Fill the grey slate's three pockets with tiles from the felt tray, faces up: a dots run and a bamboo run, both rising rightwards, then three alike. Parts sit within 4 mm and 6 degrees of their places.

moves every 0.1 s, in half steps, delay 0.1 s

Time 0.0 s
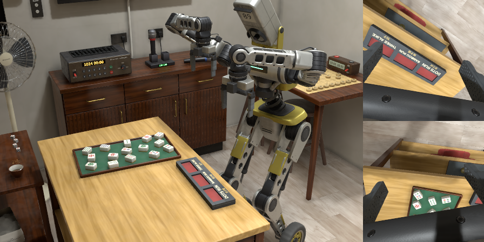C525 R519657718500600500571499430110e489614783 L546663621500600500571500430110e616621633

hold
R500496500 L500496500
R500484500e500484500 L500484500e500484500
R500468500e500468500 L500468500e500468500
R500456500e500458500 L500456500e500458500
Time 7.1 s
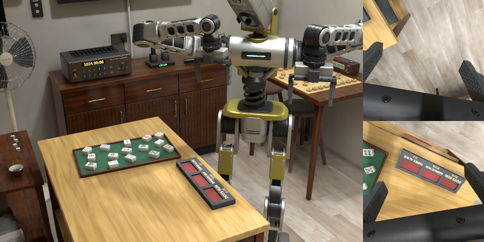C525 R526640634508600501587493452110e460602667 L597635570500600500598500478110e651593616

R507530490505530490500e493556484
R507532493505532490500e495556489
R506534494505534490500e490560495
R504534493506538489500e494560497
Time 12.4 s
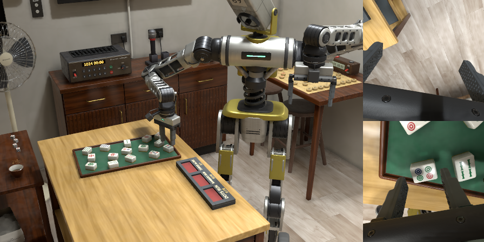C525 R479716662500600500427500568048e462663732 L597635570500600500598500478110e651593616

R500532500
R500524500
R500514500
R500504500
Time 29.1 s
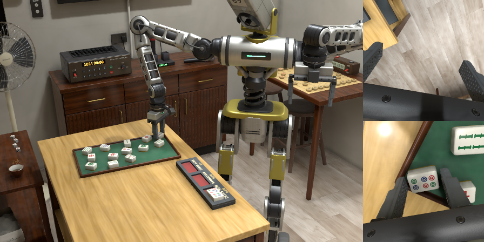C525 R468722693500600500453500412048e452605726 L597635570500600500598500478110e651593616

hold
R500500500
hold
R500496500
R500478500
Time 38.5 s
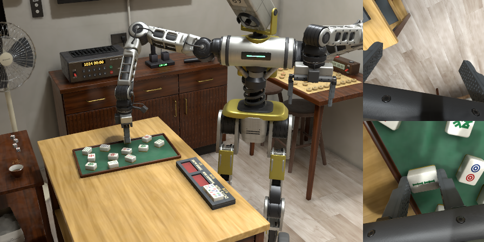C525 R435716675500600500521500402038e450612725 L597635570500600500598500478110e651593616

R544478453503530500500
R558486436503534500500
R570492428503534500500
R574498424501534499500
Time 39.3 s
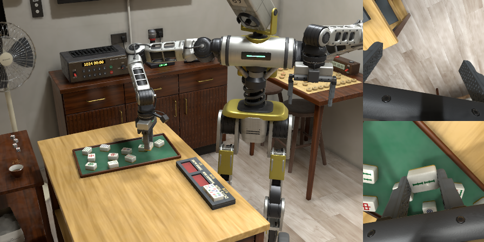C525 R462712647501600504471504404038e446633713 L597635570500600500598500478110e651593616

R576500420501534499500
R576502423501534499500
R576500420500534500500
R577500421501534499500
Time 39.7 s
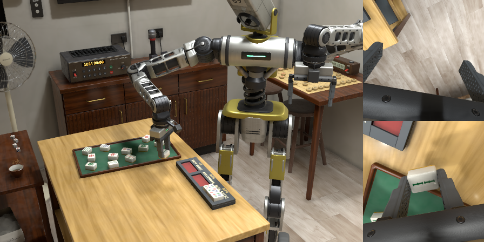C525 R479712629504600505447506415038e450649695 L597635570500600500598500478110e651593616

R577500421501534499500
R576500420501534499500
R576500420501534499500
R576500423501534499500
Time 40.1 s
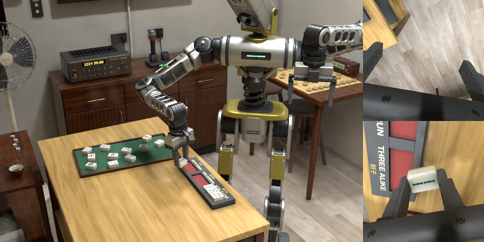C525 R496712611506600506427509432038e460659675 L597635570500600500598500478110e651593616

R573500426499534499500
R565502432499534499500
R550508448500530497500
R533512466500524497500
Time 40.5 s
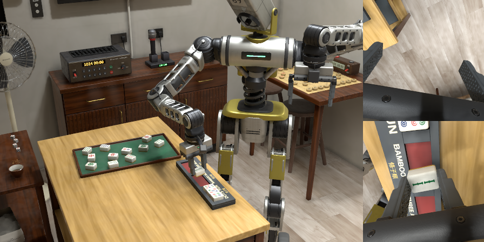C525 R511712595509599505412510453038e473663659 L597635569500600500598500478110e651593616

R516508485499514499500
R504502496
hold
hold
R500514500
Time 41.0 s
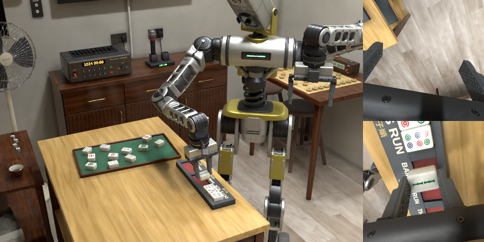C525 R514714592510599504409511461038e478664655 L597635570500600500598500478110e651593616

R501528499
R501526499
R499516499
R497510497500502500500
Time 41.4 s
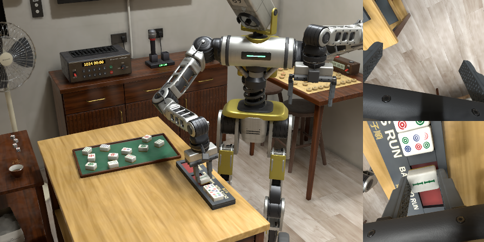C525 R515718592510599504409511461038e479665655 L597635569500600500598500478110e651593616

R496506496499502501500
R499506496495500510500
R501508499492500518510
R501506499494500514500
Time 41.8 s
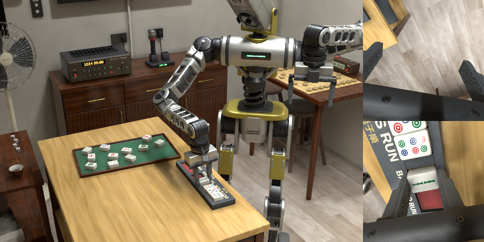C525 R514720591507600502408508461038e479665655 L597635570500600500598500478110e651593616

hold
hold
R501498501
R501484501
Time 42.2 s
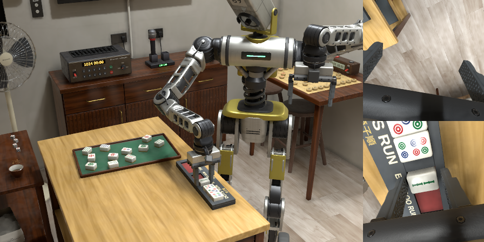C525 R514721591501600500408501461048e480666655 L597635570500600500598500478110e651593616

R496470501
R481470507
R466480516501500501500
R444488525
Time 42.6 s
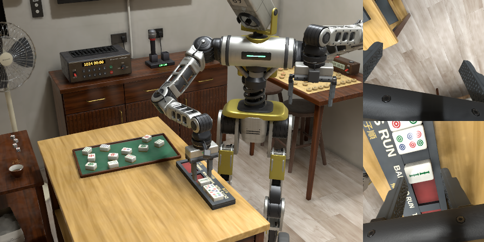C525 R512715593501600500408501461048e478664656 L597635569500600500598500478110e651593616

R424492533
R413496539
R408498540
R407500541
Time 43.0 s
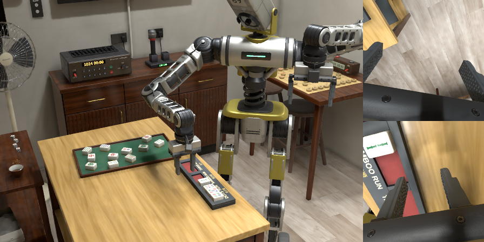C525 R495714600500600500408500461048e467661665 L597635570500600500598500478110e651593616

R405500543
R404500541
R404500541
R406502540
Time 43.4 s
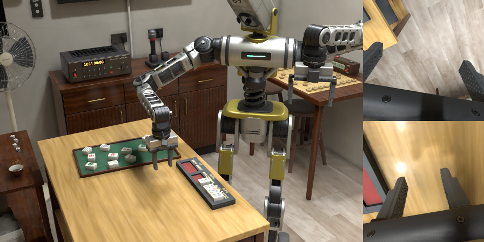C525 R474714609500600500408500461048e457657678 L597635570500600500598500478110e651593616

R407500541
R405500543
R404500541
R406500540
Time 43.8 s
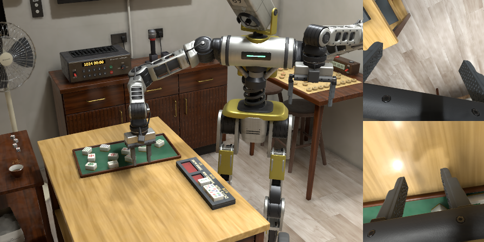C525 R453714619500600500408500461048e451651689 L597635570500600500598500478110e651593616

R407500541
R411502540
R420504535
R438506525
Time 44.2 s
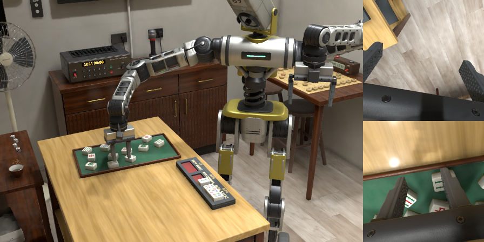C525 R433714628500600500408500461048e449646696 L597635570500600500598500478110e651593616

R459508517
R480506511
R494502503
hold
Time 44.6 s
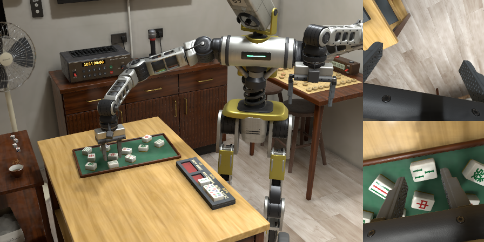C525 R425715631500600500408500461048e448646697 L597635570500600500598500478110e651593616

hold
R501518499
R501534499
R500536500
R500526500
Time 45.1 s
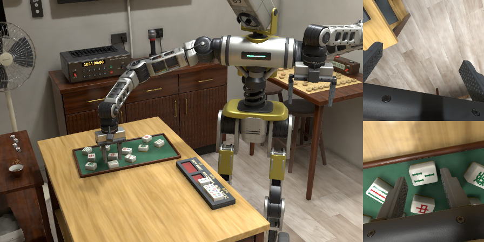C525 R425719631500600500408500461048e449647697 L597635570500600500598500478110e651593616

R500514500
hold
hold
R500498500500500500481
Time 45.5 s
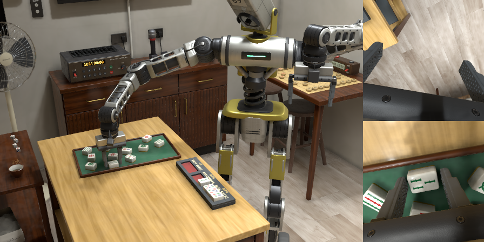C525 R425723631500600500408500461048e450649696 L597635570500600500598500478110e651593616

hold
hold
hold
R500496500
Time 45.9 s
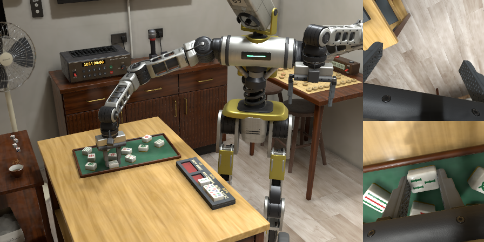C525 R425722631500600500408500461038e450649696 L597635570500600500598500478110e651593616

R500478500
R503460497
R517456495
R536466488501500499500
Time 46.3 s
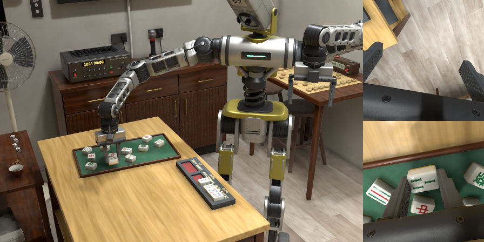C525 R425716630500600500408500461038e449647697 L597635570500600500598500478110e651593616

R554476479503500497500
R573484472502500496500
R584492470
R589498468500500497500
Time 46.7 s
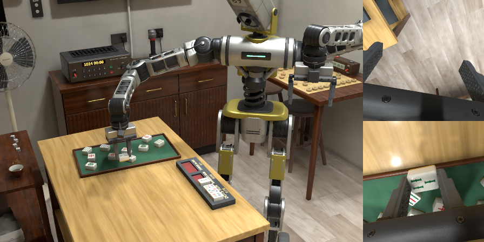C525 R439712625502600501408502461038e449646696 L597635569500600500598500478110e651593616

R593500467502500496500
R591500466
R591500466500500497500
R593500467502500496500
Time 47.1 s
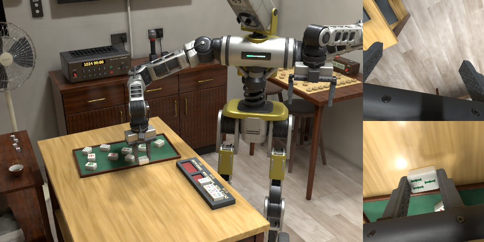C525 R459712618504600501408504461038e451650690 L597635569500600500598500478110e651593616

R591500469
R591500466500500497500
R591500466502500496500
R591500466
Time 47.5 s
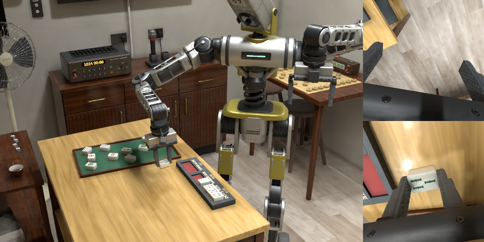C525 R480712610506600502408507461038e456656680 L597635570500600500598500478110e651593616

R590500467500500497500
R590500467500500497500
R587502470500500497500
R577504471500500497500
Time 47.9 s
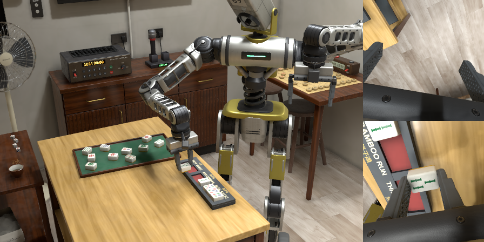C525 R500712603508600503408509461038e464660668 L597635570500600500598500478110e651593616

R559508478
R540510487500500497500
R520506492500500497500
hold
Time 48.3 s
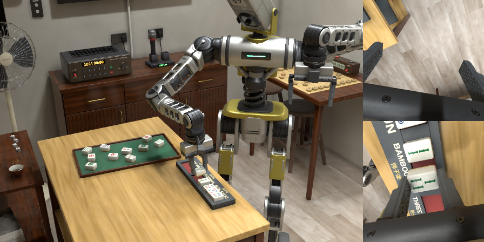C525 R511713599510599504408511462038e472663661 L597635569500600500598500478110e651593616

R500500500
hold
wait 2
R500516497
R500530497
